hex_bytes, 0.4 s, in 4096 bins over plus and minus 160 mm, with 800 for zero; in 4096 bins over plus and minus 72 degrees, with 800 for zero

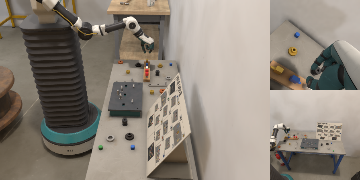R 84 755 1552, 0 100 0, 100 0 -4, 7, tips 16 30 123, 16 61 124, 6 43 74, -10 40 65, -21 39 59. Base. Camera 1696, 0 57 82, 100 0 0

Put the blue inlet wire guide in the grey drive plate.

7F87F08DE800800800DB07FA7C180E7F984880F80080380E80180480E7FE7FC80D800800800
